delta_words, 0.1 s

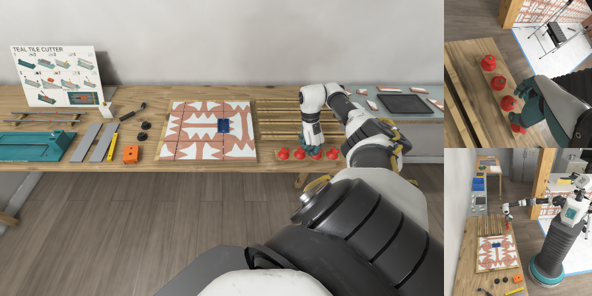R 339 636 545, -13 96 24, 48 27 -84, 40, tips 15 20 125, 24 74 126, 7 74 125, -10 40 66, -21 39 59. Base. Head -40 50. Camera 706, 0 77 64, 100 0 0

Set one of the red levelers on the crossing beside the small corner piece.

R down 5 near 1 tipaway 0 close 1t500500500i500500500m500500500r500500499l500500499 B500500500
